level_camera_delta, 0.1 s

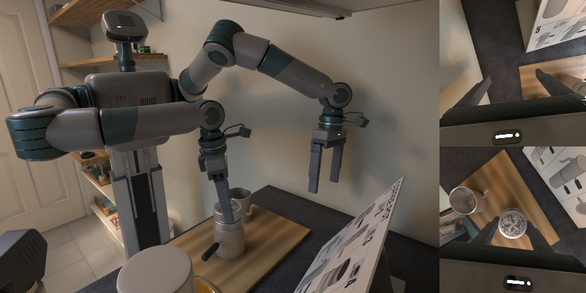R 4 366 585, 16 99 0, 0 0 -100, 76. L 298 353 678, -7 99 -11, -73 -12 -67, 128. Camera 509, -2 31 95, 100 5 0

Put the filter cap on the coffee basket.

R500501500500500500517
